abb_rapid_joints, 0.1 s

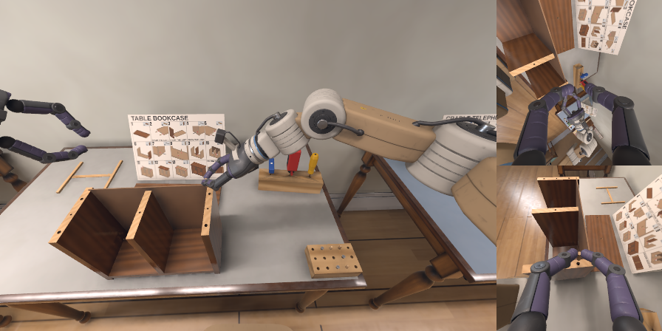R joints 83 11 -80 83 -49 4 165, 430 105 332, 7 76 -64, 100 -9 0, 3, tips 0 -10 146, 0 10 146. L joints 126 77 -89 120 -73 19 -44, 406 332 470, 52 -42 -74, 82 0 57, 16, tips 0 16 146, 0 -16 146. Torso joints 608. Base. Head 0 44. Camera 99 3 701, 72 0 -70, 0 -100 0
T_ROB_R: MoveAbsJ [83.1,10.6,-80.3,83.0,-48.9,4.3,165.4], vmax, fine, tool0;
T_ROB_R: g_MoveTo 2.9;
T_ROB_R: Set_thumb [0.0,-9.9,146.1];
T_ROB_R: Set_index [0.0,9.7,146.2];
T_ROB_L: MoveAbsJ [125.7,77.2,-88.8,120.4,-73.5,18.7,-43.6], vmax, fine, tool0;
T_ROB_L: g_MoveTo 15.9;
T_ROB_L: Set_thumb [0.0,16.4,145.6];
T_ROB_L: Set_index [0.0,-16.1,146.3];
Set_torso [607.7];
Set_base [0.0,0.0,0.0];
Set_head [0.0,44.0];

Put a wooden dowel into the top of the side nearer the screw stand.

T_ROB_R: MoveAbsJ [83.0,10.9,-80.2,83.1,-48.9,4.4,165.2], vmax, fine, tool0;
T_ROB_R: g_MoveTo 0.0;
T_ROB_R: Set_thumb [0.0,-4.2,142.8];
T_ROB_R: Set_index [0.0,-0.1,141.8];
T_ROB_L: MoveAbsJ [125.6,76.9,-88.8,120.5,-73.3,18.6,-43.3], vmax, fine, tool0;
T_ROB_L: g_MoveTo 16.3;
T_ROB_L: Set_thumb [0.0,15.6,145.5];
T_ROB_L: Set_index [0.0,-16.1,146.1];
Set_base [0.1,-0.3,0.0];
